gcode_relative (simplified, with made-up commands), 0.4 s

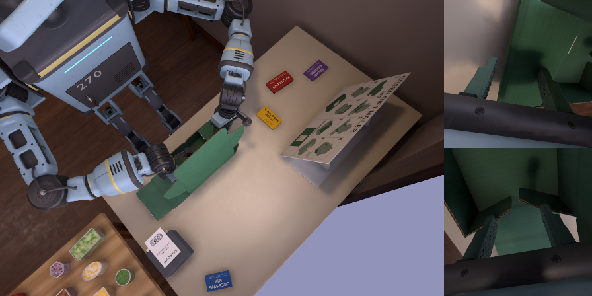R 470 -55 85, 1 0 -100, 100 0 1, 60. L 467 184 81, 2 -34 -94, 2 -94 34, 57. Base. Camera 808 -20 1049, -28 16 -95, 68 73 -9

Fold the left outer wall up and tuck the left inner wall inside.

T1 G91 G1 X0.0 Y0.0 Z0.0 A0.0 B0.0 C0.0 S60.0
T2 G91 G1 X0.6 Y-7.2 Z-10.4 A5.5 B-6.3 C1.0 S46.0
